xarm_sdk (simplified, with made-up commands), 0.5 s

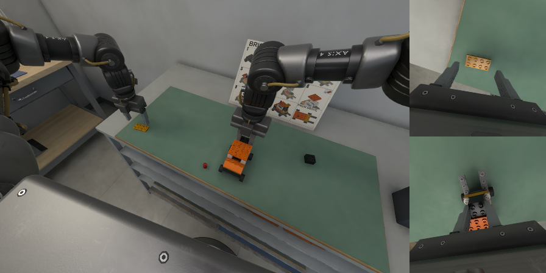R 501 8 113, 0 0 -100, -15 -99 0, 30. L 494 460 73, 0 0 -100, 2 -100 0, 78. Base. Head 19 52. Camera 121 25 584, 59 20 -78, 33 -94 0
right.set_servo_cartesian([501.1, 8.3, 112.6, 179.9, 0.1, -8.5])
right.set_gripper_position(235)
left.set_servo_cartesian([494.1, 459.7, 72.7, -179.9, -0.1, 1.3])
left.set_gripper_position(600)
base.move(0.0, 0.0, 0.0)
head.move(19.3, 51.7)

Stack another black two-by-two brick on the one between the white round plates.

right.set_servo_cartesian([500.9, 8.1, 112.2, 179.9, 0.1, -8.5])
right.set_gripper_position(351)
left.set_servo_cartesian([494.6, 459.6, 72.7, -179.9, 0.0, 1.3])
